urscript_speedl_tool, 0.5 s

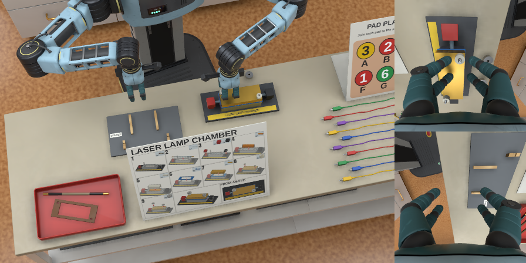R -221 1688 868, 0 100 0, 16 0 -99, 70, tips 19 -43 131, 19 43 131, -19 43 131, -19 -43 131. L 82 1743 882, 0 100 0, -17 0 99, 29, tips 19 22 131, 19 -23 131, -19 -21 131, -19 21 131. Base. Camera 2625, -1 92 39, 100 1 0

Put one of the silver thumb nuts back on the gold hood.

speedl(in_tool([0.000, 0.000, 0.000, 0.00, 0.00, 0.00]), a=5) # right
rq_move(95) # right
set_thumb([0.000, 0.000, 0.000]) # right
set_index([0.000, 0.000, 0.000]) # right
set_middle([0.000, 0.000, 0.000]) # right
set_ring([0.000, 0.000, 0.000]) # right
speedl(in_tool([-0.013, 0.035, -0.079, 0.00, 0.00, 0.00]), a=5) # left
rq_move(190) # left
set_thumb([0.000, 0.000, 0.000]) # left
set_index([0.000, 0.000, 0.000]) # left
set_middle([0.000, 0.000, 0.000]) # left
set_ring([0.000, 0.000, 0.000]) # left
set_base([0.000, 0.000, 0.000])
